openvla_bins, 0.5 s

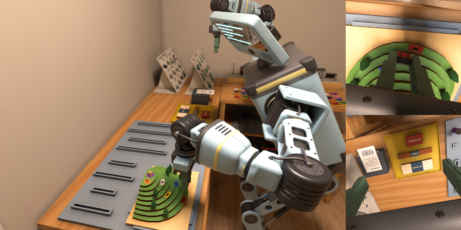R 235 -360 1217, 2 89 46, -23 45 -86, 110. L 45 223 753, 2 89 46, -37 43 -82, 20. Base. Camera 635, -2 -89 -46

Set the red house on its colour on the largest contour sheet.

128 128 128 128 128 128 255 123 150 123 128 132 131 41 128 128 128
